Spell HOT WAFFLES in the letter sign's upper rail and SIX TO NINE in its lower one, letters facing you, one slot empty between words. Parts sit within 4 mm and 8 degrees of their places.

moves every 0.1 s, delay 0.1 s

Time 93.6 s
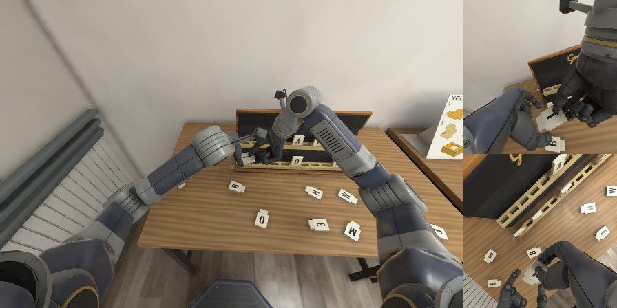C547 R517604349417556496555582514004t517551619i520570626m503570625r490540566l479539560e592589298 L506604348532594513511510401037t515489624i515418625m507456568r490459559l478459554e430605306

R511500502505495495500 L495492500499500502500i500499500r500500504l500500503
R512501504508491492500 L493498503498500503500m499501503l500500502
R515503505511487488500 L492502506498500504500r500500502
R519504506515483485500e511487497 L488506509498500505500m500500501
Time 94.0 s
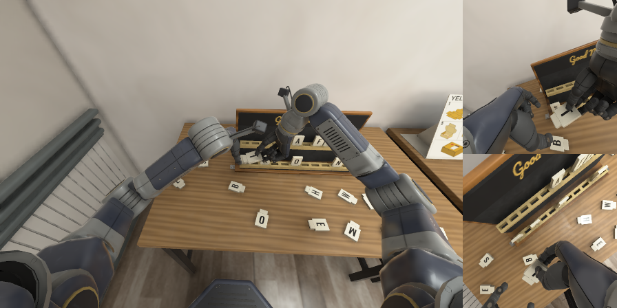C547 R523605351424565493561574529004t517551619i520570626m503570625r490540566l479539560e595586297 L504601349529595511511508401038t515490624i515417625m506457573r490459564l478461558e430602307

R522505507518480482500e515485494 L484510512497500506500r500501501
R525506508520479480500 L481515515497500506500r500501501l500500501
R525506508522477479500 L477519518497500506500e486501494
R525507508522476478500 L474523520497500506500e484503492
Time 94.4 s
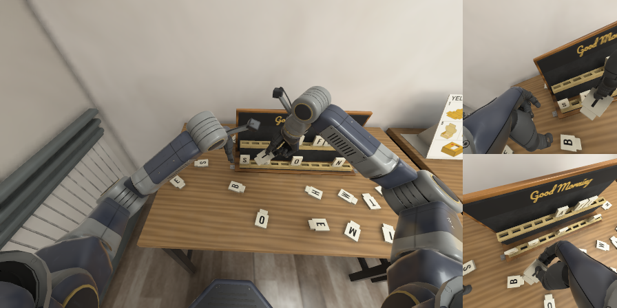C547 R535608355448585494563542565004t517551619i520570626m503570625r490540566l479539560e602581292 L496607355520598507510505401038t515490624i515417625m506456574r490460566l478461559e425602306

R526508507522477478500 L471525522498500505500e484505490
R526508507522477478500 L468529525498500505500
R526508506521477479500 L466533527498500504500
R525508505519478480500e521502468 L465535527499500503500
